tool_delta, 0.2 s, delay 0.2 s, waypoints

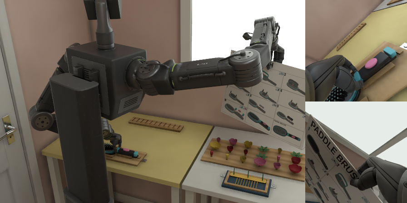R 457 431 1305, 0 100 0, 68 0 73, 0, tips 12 30 105, 16 42 105, 4 41 103, -11 38 102, -23 41 92. L -216 922 1504, 2 100 0, -39 1 -92, 11, tips 13 -23 104, 13 -56 105, 5 -38 53, -9 -35 47, -18 -35 43. Base. Camera 1758, -1 40 92, 100 4 0

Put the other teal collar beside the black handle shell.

R500501499501500500500t500515494i500490496m500499499r501497499l500500500 L500500500499499499499t500501500i500500500m500500501r501501501l500500500 B500500500
